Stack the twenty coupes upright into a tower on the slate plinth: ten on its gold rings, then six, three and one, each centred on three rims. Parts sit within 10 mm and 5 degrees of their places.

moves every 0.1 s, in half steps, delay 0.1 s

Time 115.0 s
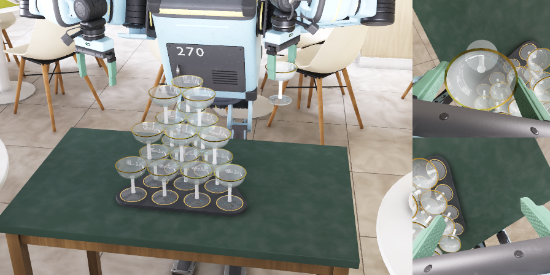C528 R418661638500600500417500555110e365616690 L550650628500600500437500422091e623612655

R466512518500482500500 L407446483
R480506511500488500500 L407448483
L406452483
L404456483e408458471
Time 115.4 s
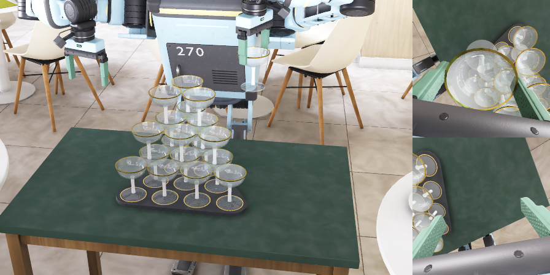C528 R412663642501600499411501545110e361620698 L530639625501600500437501422091e605601644

R500500500 L402462480e405462477
L398468480e400470478
L396478477e398480482
R500502500 L397488475e397488486
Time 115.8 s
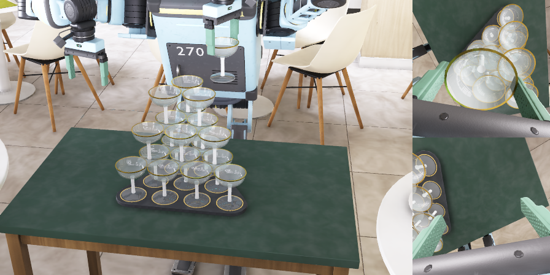C528 R412663642500600500411501545110e361620698 L508631620500600501437501422091e583593638

L403498475e402496491
L411502476e412502494
L434506482e433504498
L459504489
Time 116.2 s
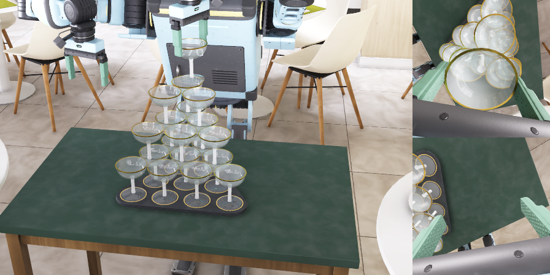C528 R412663642500600500411501545110e361620698 L487630615500600501437501423091e561592635

L483504493
hold
L502500500
hold
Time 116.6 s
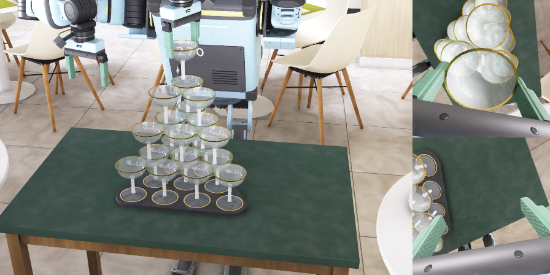C528 R412663642500600500411501545110e361620698 L484631614500600500437500422091e555592635

L500500500
L500508500
L502518500502500502500
L502524500
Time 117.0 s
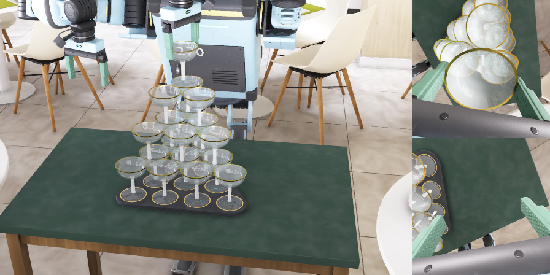C528 R412663642501600500411501545110e361620698 L484633614499600501437500423091e556593635

L502522498502500500500
L500516500
L500508500500500500510
L500502500500500500509
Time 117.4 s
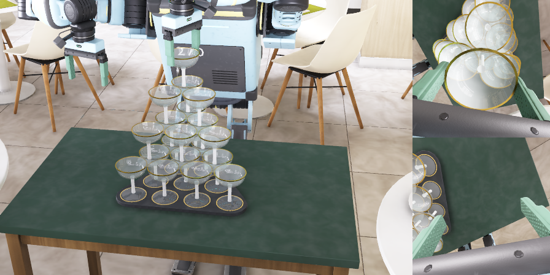C528 R412663642500600500411501545110e361620698 L484637614499600501437501423092e557595634

hold
hold
hold
hold
L500476500
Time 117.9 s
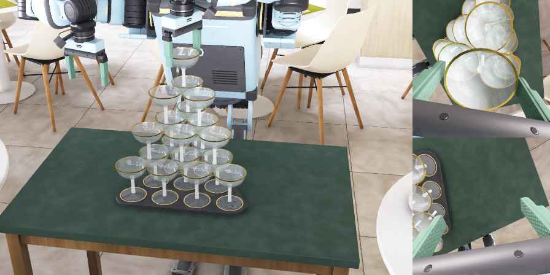C528 R412663642500600500411501545110e361620698 L484637614499600502437501423100e557595634

L504452499
L527450497500508500500
L554460495500516500510
L581476492500520500500e570492504
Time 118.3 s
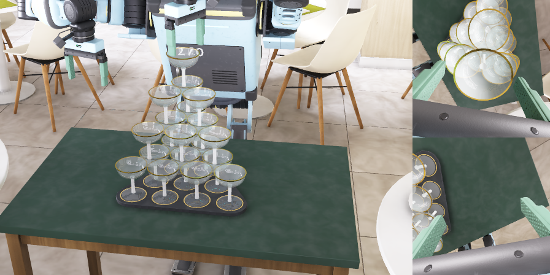C528 R411663642501600500411501545110e361620698 L488628614499600501434501425101e558592635

L597490493500526500500e590500506
L604504496500528500500
L606512499500528500500
L605518503500528500500
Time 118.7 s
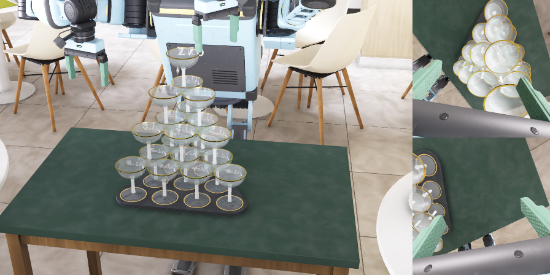C528 R412663642501600500411501545110e361620698 L509627613499600501420500439110e576593636

L605524505500528498500
L604526507500526498500e593530527
L604526508500526500500
L604524510500528500500
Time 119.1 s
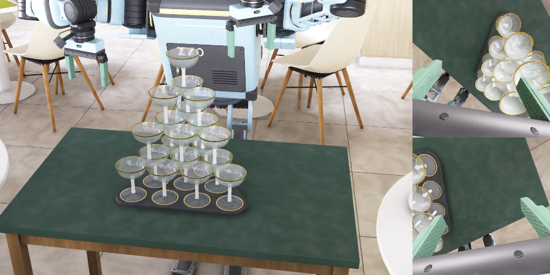C528 R412663642501600500411501545110e361620698 L532632614499600500410500457110e598600640

L600524510500528498500
L590522508500528498500
L578518508500526500500
L558512506500520500500
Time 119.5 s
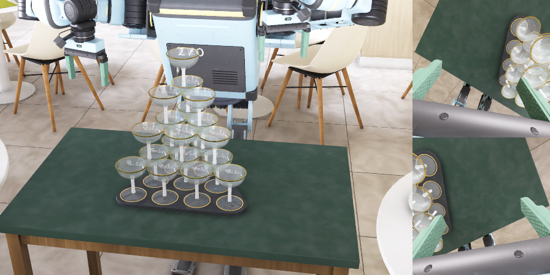C528 R412663642501600500411501545110e361620698 L553637616500600500402499478110e615609648

L536508504502514498500e525510521
L514504502e508498510
L502500500
hold
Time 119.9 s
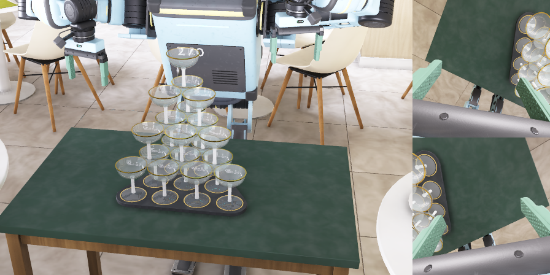C528 R412663642501600500411501545110e361620698 L560639617500600500401500487110e622612653

hold
hold
hold
hold
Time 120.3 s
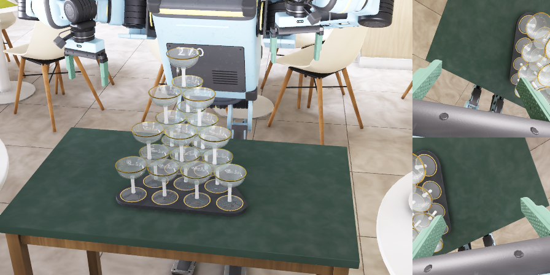C528 R412663642500600500411501545110e361620698 L560638617500600500401500486110e621612653

hold
hold
hold
hold
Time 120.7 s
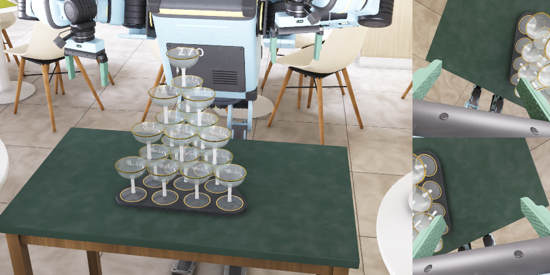C528 R412663642500600500411501545110e361620698 L560638617500600500401500486110e621612653

done
